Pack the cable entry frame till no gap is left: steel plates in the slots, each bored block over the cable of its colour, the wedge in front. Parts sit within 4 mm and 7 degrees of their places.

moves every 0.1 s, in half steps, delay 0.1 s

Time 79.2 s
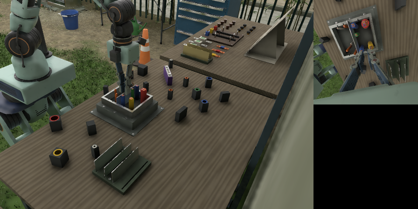C538 R480631431500600500583500444014e412521471

R499500392
R499500392e540522468
R501502393
R500504395
R500508395497500500500
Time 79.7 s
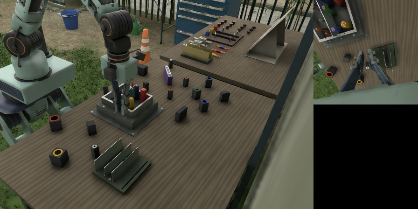C538 R480632405500600501583500444014e421526463

R500514395
R502522405
R500528416
R500534438
R501536459
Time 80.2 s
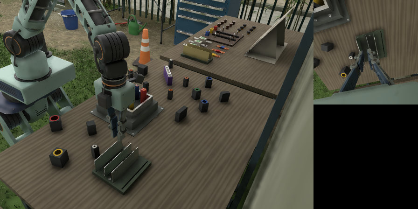C538 R480638379499600501583501444014e431538446

R501532480
R500526494
R500516500
R500510500
hold
